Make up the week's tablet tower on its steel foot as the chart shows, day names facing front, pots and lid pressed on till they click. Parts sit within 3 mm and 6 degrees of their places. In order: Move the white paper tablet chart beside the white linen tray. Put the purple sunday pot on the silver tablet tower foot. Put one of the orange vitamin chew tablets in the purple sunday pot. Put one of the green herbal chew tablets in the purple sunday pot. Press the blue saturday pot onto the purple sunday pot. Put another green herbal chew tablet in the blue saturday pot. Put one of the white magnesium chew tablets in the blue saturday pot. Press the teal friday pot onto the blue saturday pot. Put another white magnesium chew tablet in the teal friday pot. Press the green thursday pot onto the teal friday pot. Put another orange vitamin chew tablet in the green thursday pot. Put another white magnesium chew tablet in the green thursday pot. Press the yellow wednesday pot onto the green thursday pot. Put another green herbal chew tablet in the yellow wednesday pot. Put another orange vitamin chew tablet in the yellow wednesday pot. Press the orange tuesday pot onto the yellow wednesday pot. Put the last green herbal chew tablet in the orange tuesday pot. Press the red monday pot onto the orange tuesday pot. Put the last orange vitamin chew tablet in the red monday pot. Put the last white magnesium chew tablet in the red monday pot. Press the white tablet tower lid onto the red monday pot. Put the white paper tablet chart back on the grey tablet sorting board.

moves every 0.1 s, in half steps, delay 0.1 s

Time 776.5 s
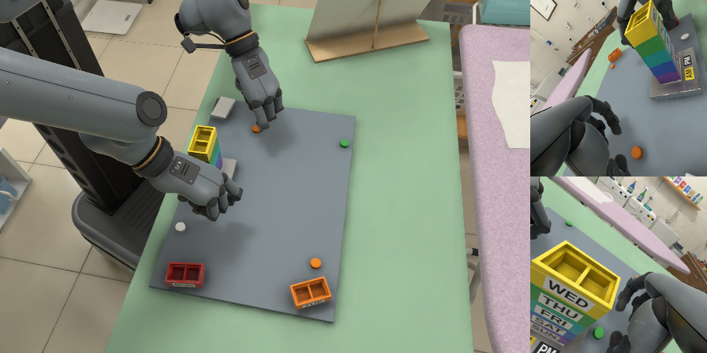C556 R467653343499600500596501471015t517524608i526569609m506544575r487540567e393537322 L488656394508600505453500588015t517476607i526432609m506456575r487459567e468616504

R499550503490500503500
R501554502489500502500
R498544501491500501500
R498528501
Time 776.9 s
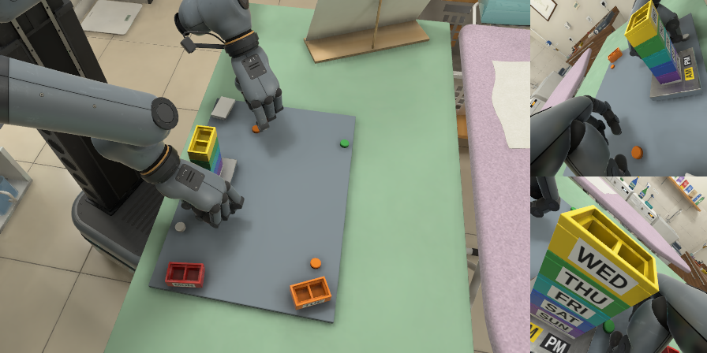C556 R467662343498600493596500470015t517524608i526569609m506544575r487540567e398545322 L488656394508600505453500588015t517476607i526432609m506456575r487459567e468616504

R498518501
R500514500498500501500
R498510501
hold
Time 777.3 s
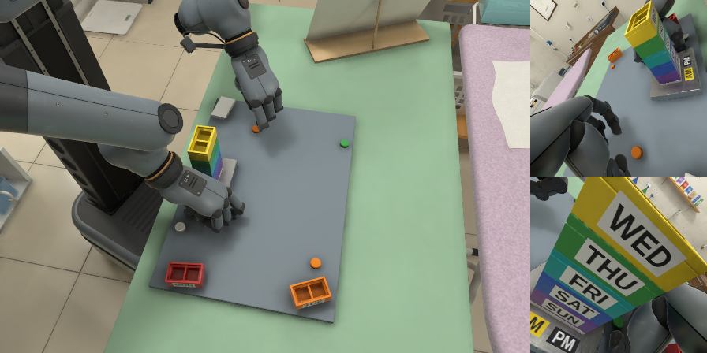C556 R467666343498600491596500470015t517525607i526568609m506544575r487540567e400548322 L488656394508600505453500588015t517476607i526432609m506456575r487459567e468616504

hold
R497494499506500499500
R497476499512500497500
R499452498512498497500
